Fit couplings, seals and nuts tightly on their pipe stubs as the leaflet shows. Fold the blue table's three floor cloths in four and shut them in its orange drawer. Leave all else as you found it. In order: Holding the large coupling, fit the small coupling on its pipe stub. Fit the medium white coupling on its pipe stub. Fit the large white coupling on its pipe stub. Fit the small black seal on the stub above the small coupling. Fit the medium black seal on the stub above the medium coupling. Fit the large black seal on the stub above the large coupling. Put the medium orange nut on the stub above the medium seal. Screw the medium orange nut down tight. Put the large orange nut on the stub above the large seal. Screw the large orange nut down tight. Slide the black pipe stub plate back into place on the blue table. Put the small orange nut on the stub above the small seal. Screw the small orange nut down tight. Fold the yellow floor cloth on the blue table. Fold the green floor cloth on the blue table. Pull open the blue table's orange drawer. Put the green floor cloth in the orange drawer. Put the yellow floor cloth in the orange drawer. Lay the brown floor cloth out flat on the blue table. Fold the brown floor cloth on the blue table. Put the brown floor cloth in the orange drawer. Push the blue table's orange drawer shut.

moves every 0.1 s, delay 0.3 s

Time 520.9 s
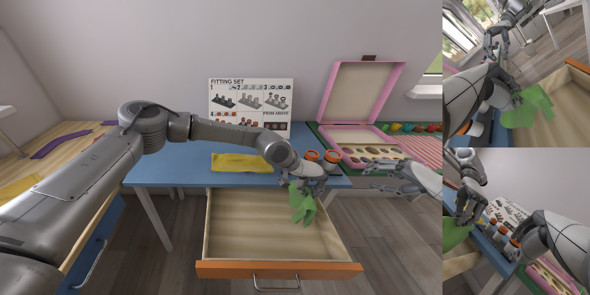C538 R617597335468577556462436566028t515529634i526573635m506573636r489544571e651533217 L571611333521598501402521500000t517457633i525440635m506441635r489453560e453549334 E500538

Lt500491497
Lt500491497
Lt500491497
Lt500492497
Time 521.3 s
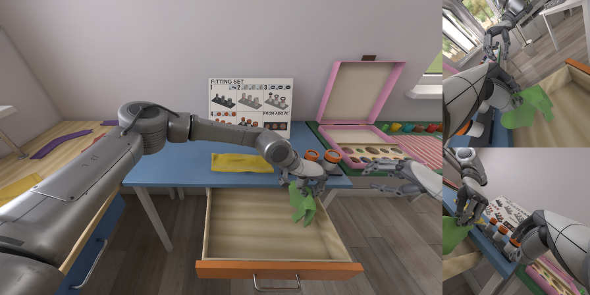C538 R617597335468577556462436566028t515529634i526573635m506573636r489544571e651533217 L571611333520598500402520500000t517457633i525440635m506441635r489453560e453549334 E500538

Lt500492497
Lt500491497
Lt500491497
Lt500491497
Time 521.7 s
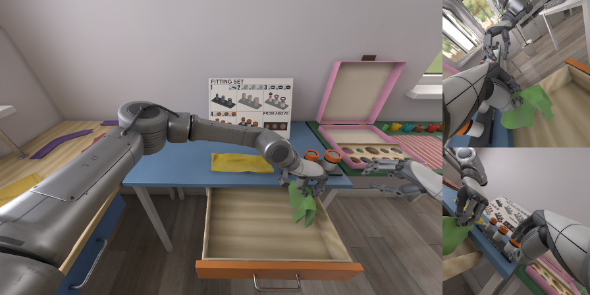C538 R617597335468577556462436566028t515529634i526573635m506573636r489544571e651533217 L571612333520598500402520500000t517457633i525440635m506441635r489453560e453549334 E500538

Lt500492497
Lt500492497
Lt500491497
Lt500491497
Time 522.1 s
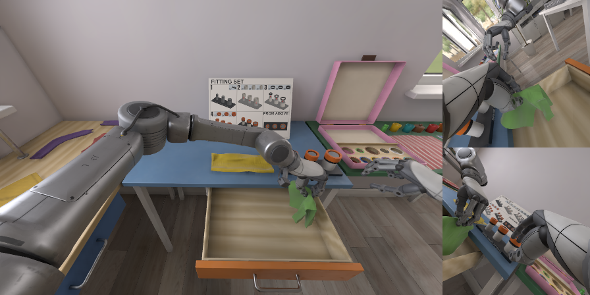C538 R617597335468577556462436566028t515529634i526573635m506573636r489544571e651532217 L571612333520598500402520500000t517457633i525440635m506441635r489453560e453549334 E500538

Lt500491497
Lt500491497
Lt500491497
Lt500492497
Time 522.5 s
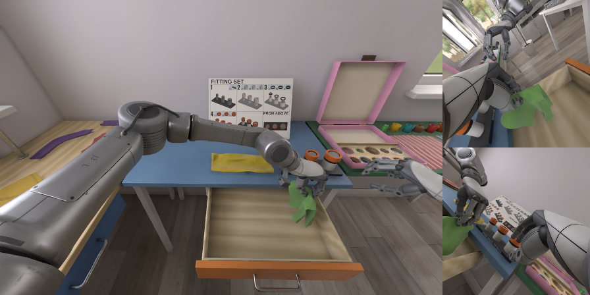C538 R617597335468577556462436566028t515529634i526573635m506573636r489544571e651532217 L571612333520598500402520500000t517457633i525440635m506441635r489453560e453549334 E500538

L500500498500500498500t500492497
L502505496500500492500t500491497
L503509495500500487500t500491497
L502512495500500485500t500491497
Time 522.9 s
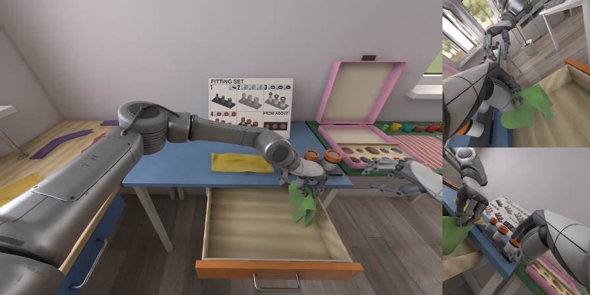C538 R617597335468577556462436566028t515529634i526573635m506573636r489544571e651532217 L571612333521598500402521500000t517457633i525440635m506441635r489453560e453549334 E500538

L499512495500500485500t500492497
L494512497500500486500t500492497
L489511498500500488500t500492497
L487511499500500489500t500492497
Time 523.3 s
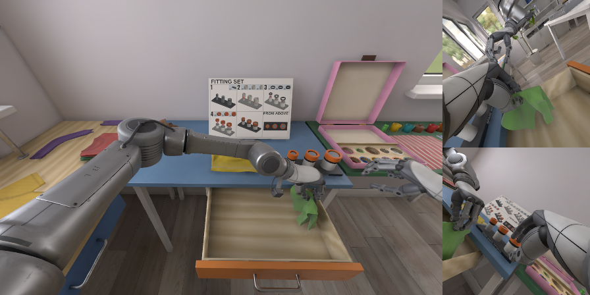C538 R617597335468577556462436566028t515529634i526573635m506573636r489544571e651532217 L574615332537593500407537500000t517457633i525440635m506441635r489453560e448559334 E500538

L486511499500500489500t500492497
L485512499499500489500t500492497
L484511499500500490500t500492497
L483509500500500493500t500492498
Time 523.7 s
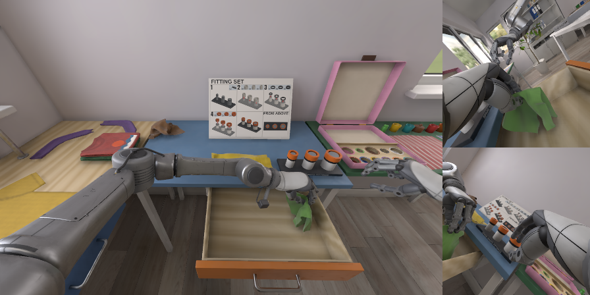C538 R617597335468577556462436566028t515529634i526573635m506573636r489544571e651532217 L570620332552585500415552500000t517457633i525440635m506441635r489453560e439580330 E500538

L483507500500500496500t500492498
L482505500500500497500t500492497
L481504500500500497500t500492497
L480504501500500497500t500492497
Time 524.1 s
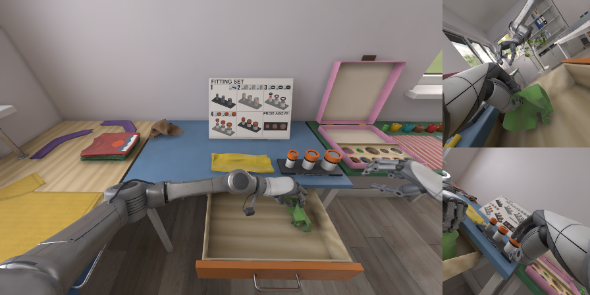C538 R617597335468577556462436566028t515529634i526573635m506573636r489544571e651533217 L564624332562578500422562500000t517457633i525440635m506441635r489453560e430602319 E500538

L481505501500500497500t500492497
L482505502t500492497
L482506501500500498500t500492497
L484506501t500492497
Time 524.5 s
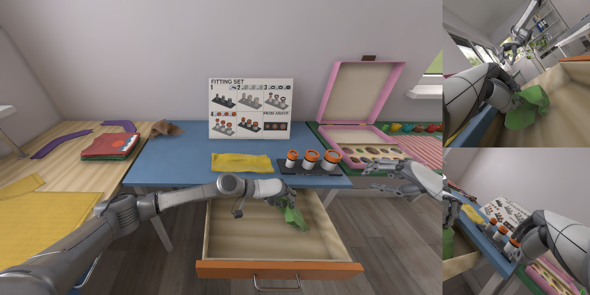C538 R617597335468577556462436566028t515529634i526573635m506573636r489544571e651533218 L556626332565576500424565500000t517457633i525440635m506441635r489453560e424610312 E500538

L484513501t500492497
L498500501500500500500t500492497 B500500500
Lt500492497 B500500500
L498501501499500500500t500492497
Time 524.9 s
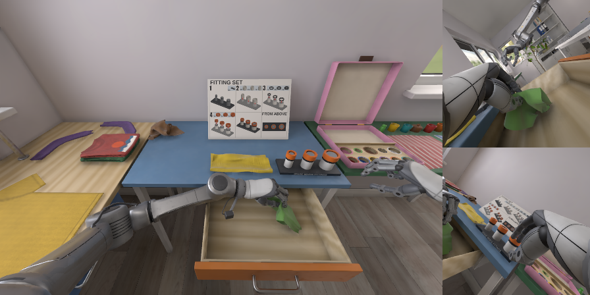C538 R616597336468576556462435566028t515529634i526573635m506573636r489544571e650533219 L550626334568574501426568502000t517457633i525440635m506441635r489453560e418616308 E500538

Lt500492498 B500500500
L498501502499500500500t500492498
L498500501500500500500t500492497
Lt500492497
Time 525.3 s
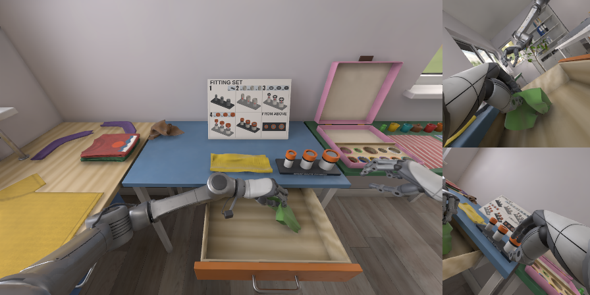C538 R616597336468576556462436566028t515529634i526573635m506573636r489544571e650533220 L551626334568573501427568502000t517457633i525440635m506441635r489453560e418616308 E500538

Lt500492497
L500498499500500500500t500492497 B500500500
L500494499t500492497
L500491499t500492497
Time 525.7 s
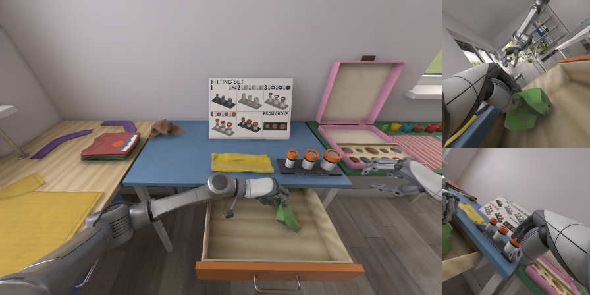C538 R617597336468577556462436566028t515529634i526573635m506573636r489544571e651532219 L552625333568573501427568502000t517457633i525440635m506441635r489453560e419615308 E500538

L500490498t500492497
Lt500492497
L499497499t500492497
Lt500492497
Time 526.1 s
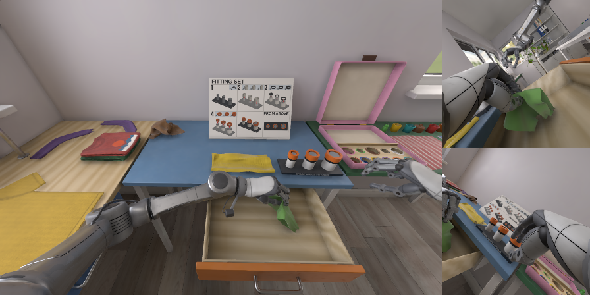C538 R617597335468577556462436566028t515529634i526573635m506573636r489544571e652532218 L552623332568573501427568502000t517457633i525440635m506441635r489453560e419614308 E500538

Lt500492497
Lt500492497
Lt500492498
Lt500492498e498491507
L499499499t500492497e495481514
L499499499t500492497e494477516
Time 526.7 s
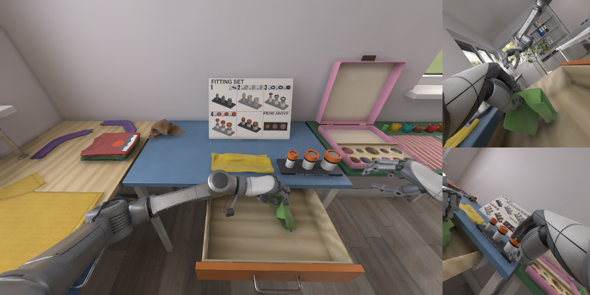C538 R617597335468577556462436566028t515529634i526573635m506573636r489544571e651533218 L552622332568573501427568502000t517457633i525440635m506442634r489453560e419612309 E500538

Lt500492497e496479513
Lt500492497e497483510
Lt500492497e498486508
Lt500492497e498489507
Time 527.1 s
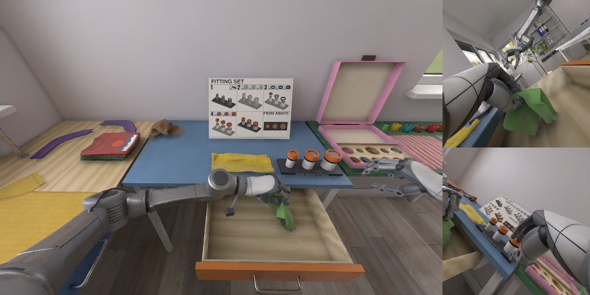C538 R617596335468577556462436566028t515529634i526573635m506573636r489544571e651532218 L552622332568573501427568502000t517457633i525440635m506441635r489453560e417606314 E500538

Lt500492497e499491505
Lt500492497
Lt500492497e499494503
Lt500492497
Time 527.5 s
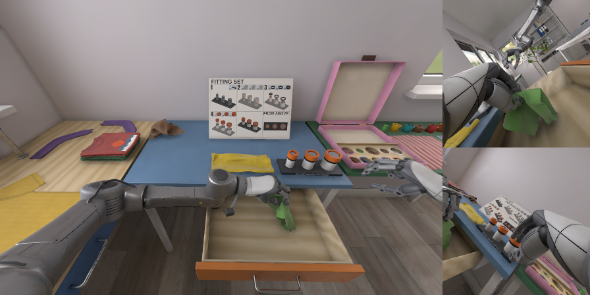C538 R617597335468577556462436566028t515529634i526573635m506573636r489544571e651532218 L552622332568573500427568502000t517457633i525440635m506442635r489453560e415599317 E500538

Lt500492497
Lt500492497e499497501
Lt500492498
Lt500492498
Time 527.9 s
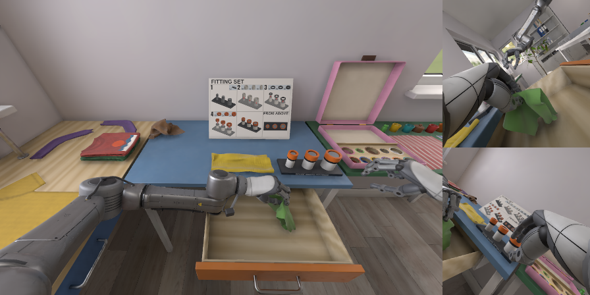C538 R617597335468577556462436566028t515529634i526573635m506573636r489544571e651533218 L552622332568573500427568502000t517457633i525440635m506442634r489453560e415597319 E500538

Lt500491497
Lt500492497
Lt500492497
Lt500492497
Lt500492497
L499499499500500501500t500492497
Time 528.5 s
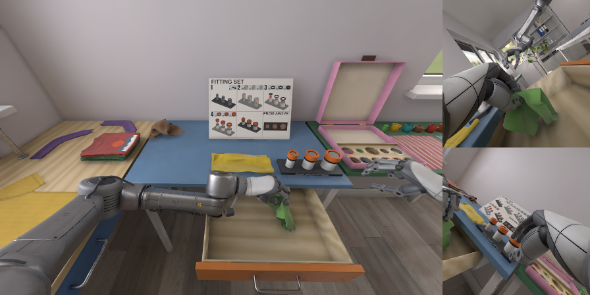C538 R617597335468577556462436566028t515529634i526573635m506573636r489544571e651533218 L552622332568573501427568502000t517457633i525440635m506441635r489453560e414596319 E500538

L498499499500500506500t500492497
L496499500500500511500t500492497
L496499500500500513500t500492497
L495499500499499513500t500492497
L495498500499499513500t500492497
L495498500499500513500t500491497
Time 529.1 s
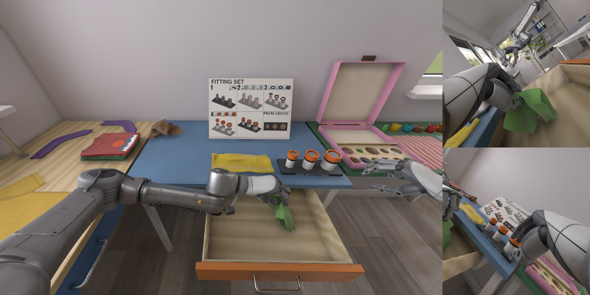C538 R617597335468577556462436566028t515529634i526573635m506573636r489544571e652533218 L551622332562578501422562502000t517457633i525440635m506442635r489453560e415589322 E500538

L496498500500500513500t500491497
L496499500500499511500t500491497
L497499500500500507500t500491497
Lt500491497
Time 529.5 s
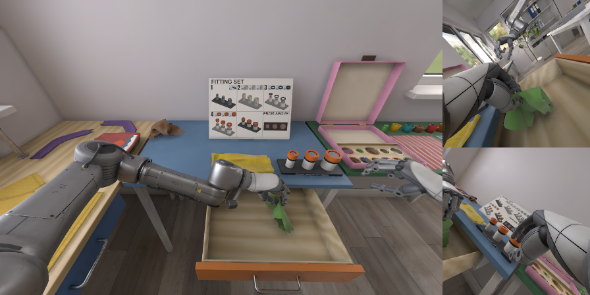C538 R617597335468577556462436566028t515529634i526573635m506573636r489544571e651533218 L549623333547588500412547501000t517457633i525440635m506442634r489453560e418571329 E500538

Lt500491497
Lt500491497
Lt500491497
Lt500491497
